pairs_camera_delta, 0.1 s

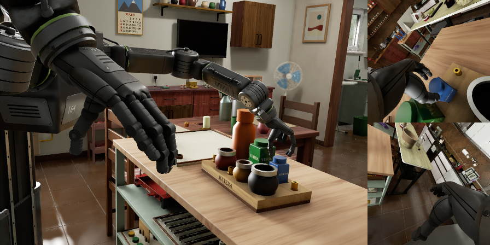R -68 36 351, -2 97 22, 95 8 -28, 81, tips 13 -17 100, 18 95 101, 3 95 102, -10 96 99, -24 93 82. L 301 93 1002, -4 98 22, -100 -2 -9, 43, tips 13 -11 105, 20 -66 105, 5 -66 105, -8 -35 49, -19 -34 44. Base. Camera 426, 4 -98 -21

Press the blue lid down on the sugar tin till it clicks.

R: position x=+0 y=+0 z=+0 thumb thumb_x=+0 thumb_y=+0 thumb_z=+0 index index_x=+0 index_y=+0 index_z=-1 middle middle_x=+0 middle_y=+1 middle_z=+0 ring ring_x=+0 ring_y=-1 ring_z=+0 little little_x=+0 little_y=+0 little_z=+0 | L: position x=+0 y=-2 z=+0 grip=-1 thumb thumb_x=+0 thumb_y=-1 thumb_z=+0 index index_x=+0 index_y=+0 index_z=+0 middle middle_x=+0 middle_y=-1 middle_z=+0 ring ring_x=+0 ring_y=+1 ring_z=+3 little little_x=+1 little_y=+0 little_z=+4 | base forward=+0 left=+0 turn_left=+0.0
